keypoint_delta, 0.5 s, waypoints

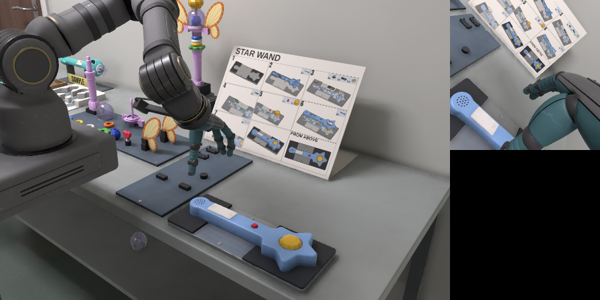R -27 360 720, 3 100 2, 63 -3 77, 81, tips 12 -11 103, 20 88 105, 6 90 105. Base. Camera 527, 0 43 90, 100 0 0

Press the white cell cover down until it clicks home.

R500499500500499501500499501t500500500i500501499m500500500 B500500500
